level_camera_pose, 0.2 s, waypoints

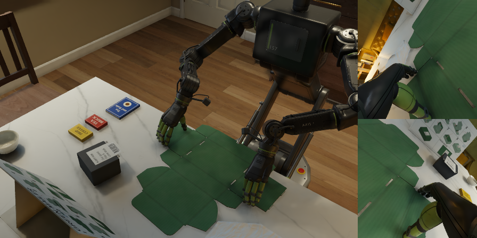R -10 948 1042, 1 100 2, -67 2 -74, 96, tips 15 -12 123, 21 106 124, 4 107 125, -13 107 122, -28 104 102. L 273 949 765, 20 97 -14, 68 -3 73, 96, tips 15 12 123, 21 -107 124, 5 -107 125, -13 -107 122, -28 -104 102. Base. Camera 1713, 0 64 77, 100 -1 0
R498737510501600502433502426096t500500500i500500500m500500500r500500500l500500500 L568737441520597486568497573096t500500500i500500500m500500500r500500500l500500500 B500500500

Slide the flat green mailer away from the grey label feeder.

R501737516502600503435503424096i500499500m500496500 L573738449521597487567496575096i501503501m501502500
